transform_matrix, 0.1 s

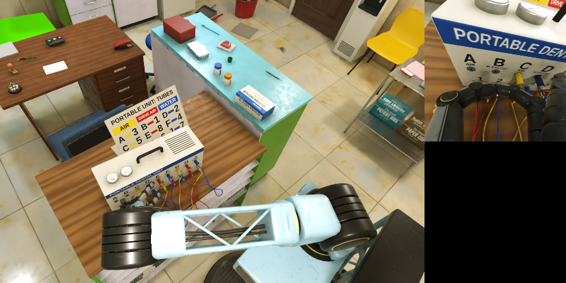R 692 271 107, 75 -27 -60, -22 -96 17, 0, tips 0 -12 158, 30 120 161, 0 9 161, -30 124 157. Base. Camera 147 449 1303, 36 -47 -80, -70 -71 9
matrix: 0.624 -0.217 0.750 0.692 -0.005 -0.962 -0.274 0.271 0.781 0.168 -0.602 0.107; gripper: 0.000; thumb: 0.000 -0.012 0.158; index: 0.030 0.120 0.161; middle: 0.000 0.009 0.161; ring: -0.030 0.124 0.157
base: 0.000 0.000 0.000

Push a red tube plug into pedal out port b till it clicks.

matrix: 0.624 -0.217 0.751 0.698 -0.005 -0.962 -0.274 0.270 0.781 0.167 -0.601 0.108; thumb: 0.000 -0.009 0.156; index: 0.030 0.124 0.157; middle: 0.000 0.002 0.157; ring: -0.030 0.123 0.158
